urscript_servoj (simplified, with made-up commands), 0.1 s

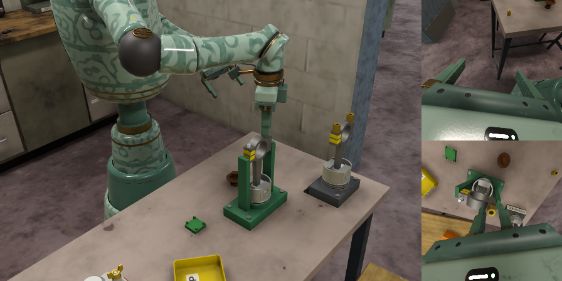R joints 48 71 -55 101 107 -103 73, 404 -429 1033, -1 -1 -100, 25 97 -1, 27. L joints -7 43 -32 103 84 -28 118, 346 169 875, 47 -67 -57, -87 -44 -20, 110. Torso joints 469. Base. Camera 256 -1341 1555, 1 86 -52, 100 -3 -4
right: servoj([0.8364, 1.2353, -0.9627, 1.7583, 1.8748, -1.8024, 1.2721])
right: rq_move(192)
left: servoj([-0.1244, 0.7535, -0.5578, 1.7923, 1.4672, -0.4942, 2.0529])
left: rq_move(0)
set_torso([0.469])
set_base([0.000, 0.000, 0.0000])

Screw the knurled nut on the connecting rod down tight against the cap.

right: servoj([0.8141, 1.2285, -0.9341, 1.7584, 1.8704, -1.8156, 0.8163])
set_base([0.000, 0.000, -0.0001])
